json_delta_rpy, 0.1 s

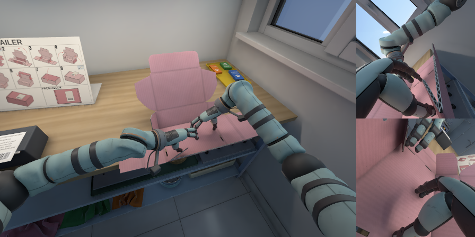R 574 -180 814, 1 2 -100, -2 100 2, 79, tips 13 -5 103, 18 86 105, 3 86 105. L 483 -92 853, 19 -46 -86, -33 80 -50, 58, tips 13 -5 105, 18 -75 105, 3 -75 105. Base. Head -7 33. Camera 196 -11 1284, 69 -10 -72, -12 -99 3

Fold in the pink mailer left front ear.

{"right": {"grip": 0.94}, "left": {"thumb": {"thumb_x": -0.9, "thumb_y": 0.8, "thumb_z": -1.1}}}
